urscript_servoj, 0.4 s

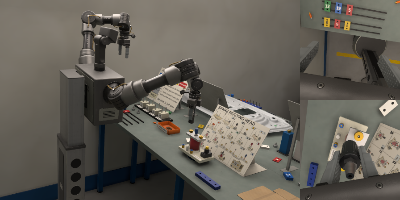R joints 129 36 -126 104 -71 27 -153, 519 -306 237, -1 1 -100, 81 59 0, 32. L joints -7 147 25 102 -84 57 122, 389 419 461, 0 0 -100, 0 -100 0, 110. Torso joints 747. Base. Camera -649 -1840 961, 47 82 -32, 88 -47 7
servoj([2.2437, 0.6203, -2.2071, 1.8160, -1.2335, 0.4749, -2.6734]) # right
rq_move(182) # right
servoj([-0.1264, 2.5606, 0.4355, 1.7767, -1.4633, 0.9890, 2.1370]) # left
rq_move(0) # left
set_torso([0.747])
set_base([0.000, 0.000, 0.0000])

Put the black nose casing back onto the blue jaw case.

servoj([2.1991, 0.6388, -2.2624, 1.7150, -1.2155, 0.4436, -2.7878]) # right
rq_move(196) # right
servoj([-0.1243, 2.5576, 0.4348, 1.7800, -1.4632, 0.9871, 2.1384]) # left
set_base([0.000, 0.000, 0.0001])
